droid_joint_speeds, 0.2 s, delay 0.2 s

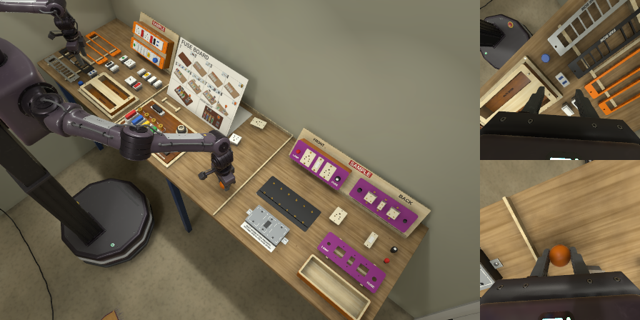R joints 90 72 -126 57 -59 19 -85, 404 -638 37, 0 1 -100, 26 97 1, 37. L joints 98 71 -108 110 -79 -1 84, 420 342 132, 0 0 -100, 70 71 0, 58. Torso joints 812. Base. Camera -47 -1122 1270, 40 35 -85, 66 -75 0

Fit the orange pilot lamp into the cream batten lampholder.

[0.40, 0.22, 0.06, 0.22, -0.37, -0.25, -0.14, 1.00, 0.00, 0.01, 0.00, 0.01, 0.00, 0.00, 0.00, 0.47, 0.000, 0.000, 0.000, 0.00]
